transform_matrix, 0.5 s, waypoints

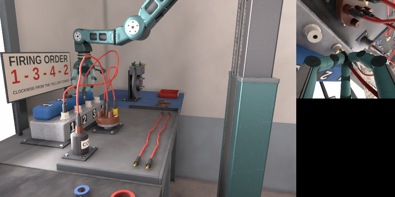R 536 -1 963, -23 56 -80, -28 75 60, 12, tips 0 -11 150, 13 8 151, -14 8 151. Base. Camera 98 814 1130, 19 -96 -22, -98 -19 2
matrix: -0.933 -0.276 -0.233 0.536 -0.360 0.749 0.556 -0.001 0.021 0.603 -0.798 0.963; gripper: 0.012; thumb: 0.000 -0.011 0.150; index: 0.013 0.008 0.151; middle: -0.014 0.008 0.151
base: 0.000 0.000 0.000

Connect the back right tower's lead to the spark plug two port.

matrix: -0.875 -0.402 -0.269 0.547 -0.483 0.712 0.510 0.038 -0.013 0.576 -0.817 0.961; gripper: 0.000; thumb: 0.000 -0.010 0.149; index: 0.001 0.005 0.145; middle: -0.001 0.004 0.145
